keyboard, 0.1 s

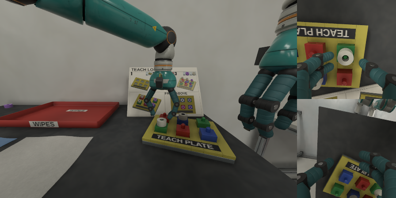R 220 89 161, -1 100 1, -97 -1 -23, 46, tips 0 -32 145, 12 31 147, -12 31 147. L 47 142 336, 0 100 0, -95 0 30, 46, tips 0 32 146, 12 -31 147, -12 -31 147. Base. Head 5 15. Camera 235, 0 26 97, 100 0 0

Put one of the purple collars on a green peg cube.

L> a12 r9 s7
